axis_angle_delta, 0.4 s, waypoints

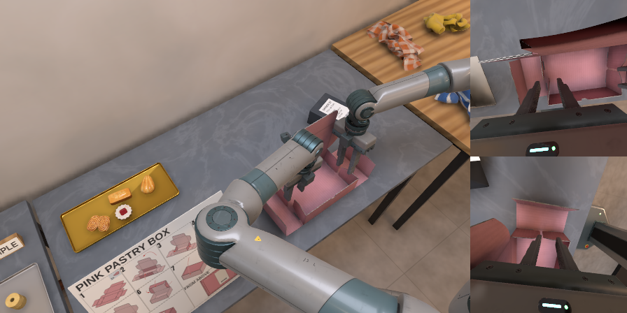R 559 -121 74, -16 8 -98, -99 -3 16, 38. L 572 96 99, 2 -2 -100, 3 -100 2, 44. Base. Camera 244 514 1057, 47 -30 -83, -56 -83 -2

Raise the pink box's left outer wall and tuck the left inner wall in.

right position: 0.1 -0.1 -0.7; rotation: -0.64 -0.77 -0.02 0.3; gripper: 3.8
left position: -0.3 4.9 1.2; rotation: -0.95 0.31 -0.05 2.3; gripper: 11.8
